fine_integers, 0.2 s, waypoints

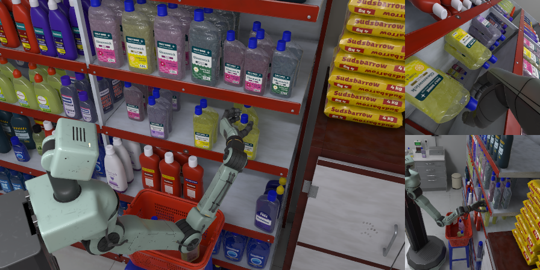R 769 269 1266, 94 35 -3, -35 94 0, 45, tips 20 24 149, 27 88 150, 5 89 150, -16 89 146. Base. Camera -6 -753 2247, 38 67 -64, 87 -50 0
76911,26940,126638,-2865,15863,2814,4528,1983,2417,14911,2714,8846,15003,516,8865,14999,-1591,8930,14557,0,0,0

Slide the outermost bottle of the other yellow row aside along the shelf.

77313,27149,126711,-2832,15848,2782,3923,2032,3302,14711,2714,8358,14953,516,8628,14948,-1593,8725,14555,16,0,-3
